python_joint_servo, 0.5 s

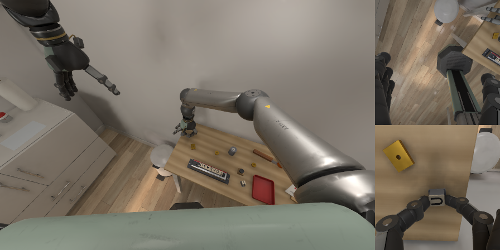R joints 79 3 -107 58 -70 0 76, 586 -29 37, 0 -2 -100, 34 94 -2, 18, tips 0 -19 145, 23 93 137, 0 16 146, -23 94 136. L joints -26 142 42 104 -79 44 -131, 489 302 463, 0 0 -100, 0 -100 0, 126, tips 0 76 145, 23 -74 147, 0 -74 147, -23 -74 147. Torso joints 829. Base. Camera 131 -1 728, 61 -3 -79, -4 -100 0
right.servo_j([1.383, 0.055, -1.871, 1.004, -1.223, -0.006, 1.324])
right.gripper.move(0.018)
right.move_thumb(0.000, -0.019, 0.145)
right.move_index(0.023, 0.093, 0.137)
right.move_middle(0.000, 0.016, 0.146)
right.move_ring(-0.023, 0.094, 0.136)
left.servo_j([-0.456, 2.477, 0.727, 1.815, -1.383, 0.768, -2.286])
left.gripper.move(0.126)
left.move_thumb(0.000, 0.076, 0.145)
left.move_index(0.023, -0.074, 0.147)
left.move_middle(0.000, -0.074, 0.147)
left.move_ring(-0.023, -0.074, 0.147)
torso.move(0.829)
base.move(0.000, 0.000, 0.000)

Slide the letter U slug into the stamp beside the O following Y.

right.servo_j([1.485, 0.286, -1.914, 1.593, -1.168, -0.072, 0.965])
right.gripper.move(0.003)
right.move_thumb(0.000, -0.013, 0.143)
right.move_index(0.023, 0.080, 0.144)
right.move_middle(0.000, 0.007, 0.143)
right.move_ring(-0.023, 0.080, 0.144)
left.servo_j([-0.459, 2.474, 0.727, 1.818, -1.380, 0.763, -2.284])
torso.move(0.830)
